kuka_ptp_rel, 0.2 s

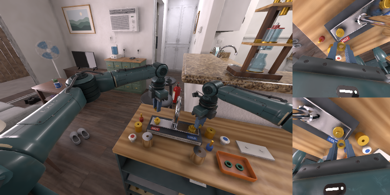R joints 90 21 -91 68 90 -88 2, 565 -110 101, 0 1 -100, 71 -70 0, 25. L joints 95 21 -90 68 94 -94 3, 562 116 159, 0 0 -100, -70 -71 1, 26. Torso joints 323. Base. Camera 115 28 494, 81 27 -51, 32 -95 0

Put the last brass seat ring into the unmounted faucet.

R: PTP_REL {A1 -0.37, A2 -3.08, A3 0.17, A4 -4.11, A5 -0.27, A6 0.09, A7 -1.03}
R: GRIP(0.0)
L: PTP_REL {A1 -3.49, A2 -1.44, A3 -0.73, A4 -2.89, A5 -2.28, A6 3.04, A7 -1.56}
L: GRIP(0.0)
